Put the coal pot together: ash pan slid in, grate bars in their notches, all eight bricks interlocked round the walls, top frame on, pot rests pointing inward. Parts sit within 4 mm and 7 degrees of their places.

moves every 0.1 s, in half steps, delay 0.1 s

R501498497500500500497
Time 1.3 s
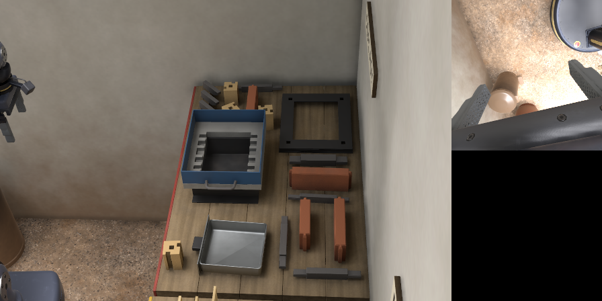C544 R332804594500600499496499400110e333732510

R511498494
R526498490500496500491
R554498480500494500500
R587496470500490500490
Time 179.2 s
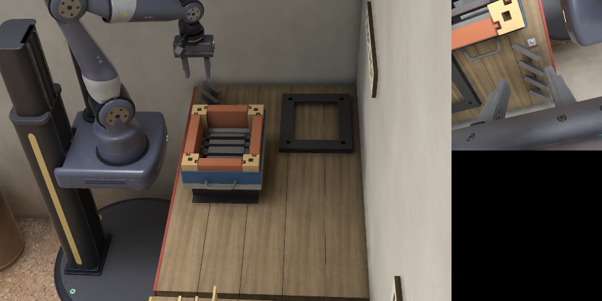C544 R452815651500600500401500511050e380724619

hold
hold
hold
hold
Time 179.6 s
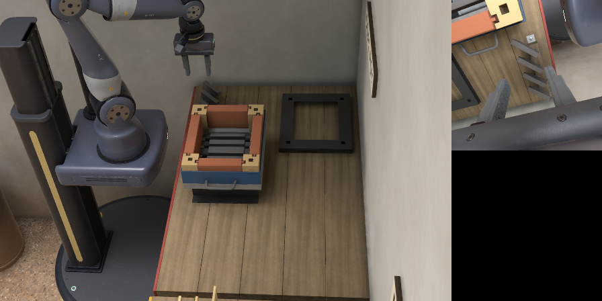C544 R452815652500600500401500511050e380724622

hold
hold
R514506497502500499504
R534514494506500500515
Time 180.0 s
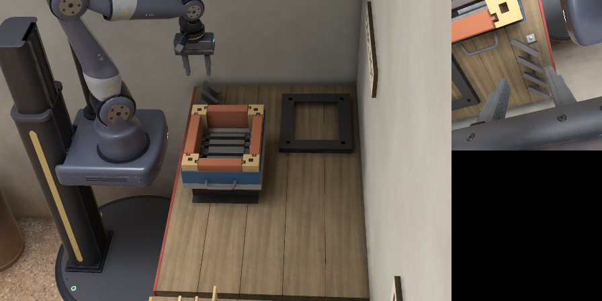C544 R453815653500600500401500511051e380724622

R562524490513500500500
R587534487516500498516
R603540485518500498500
R611542483520500497517
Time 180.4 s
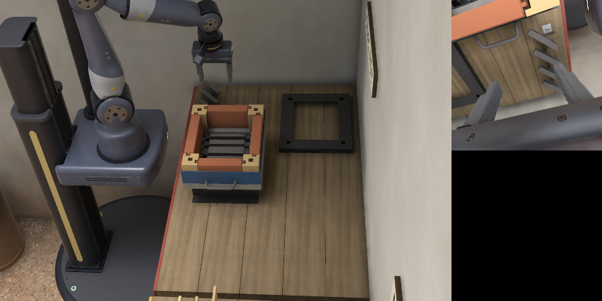C544 R468821651501600510401499511078e391723627

R615544481520500497500
R613544482520500497515
R612542484522500496500
R612542484522500496505
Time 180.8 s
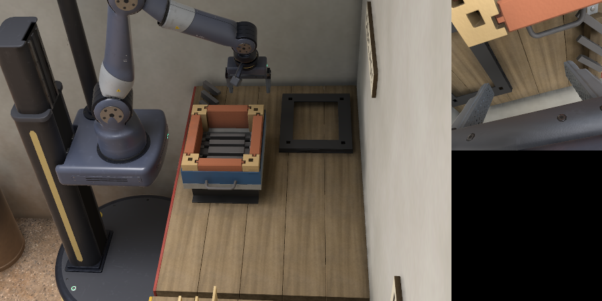C544 R492831647502597525401499511102e417727629

R613544484520500497500
R612542484519500495500
R610540485521502494500
R612540484522502496500
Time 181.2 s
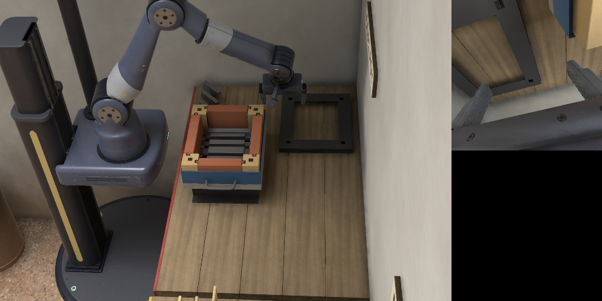C544 R516840643504592540401500511104e441738625

R613542484520500497500
R612542484520500497500
R605538485520500497500
R595534486520500497500
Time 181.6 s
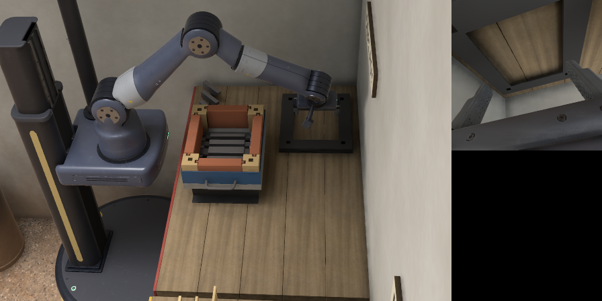C544 R541850639505584553401499511104e461757619

R571524489514500497500
R543514495508500497500
R519504499504500499500
R504500500
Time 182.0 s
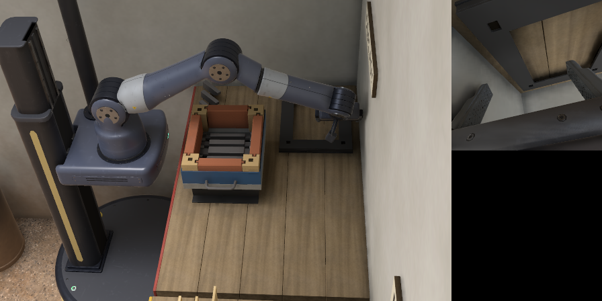C544 R554855637506579561401500511104e472775614

hold
hold
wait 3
R498496501
hold
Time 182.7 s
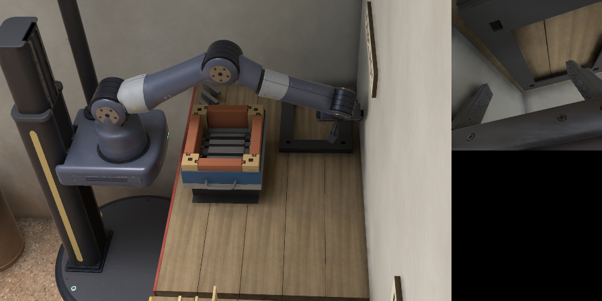C544 R554855637506579561401500511104e473777614

hold
hold
R498508507
R500520517
R500538530
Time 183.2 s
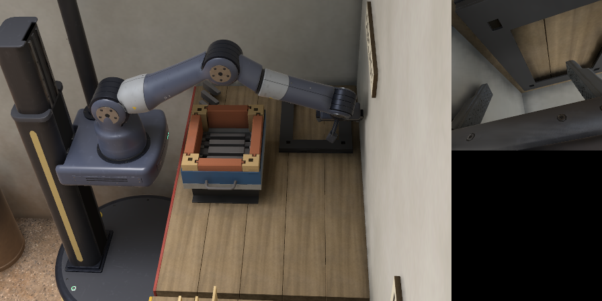C544 R555856639506579561401500511104e473777615

R501548538
R502548535
R502538529
R499526522
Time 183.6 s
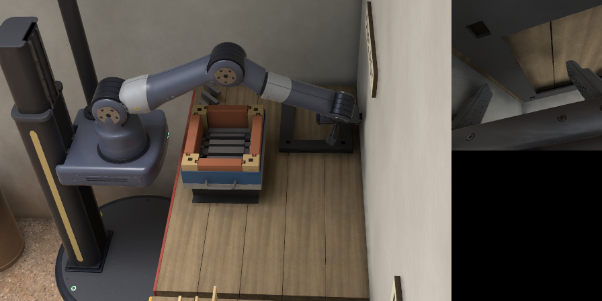C544 R555866646506579561401500511104e475781618

R500518517
R499510509
hold
hold
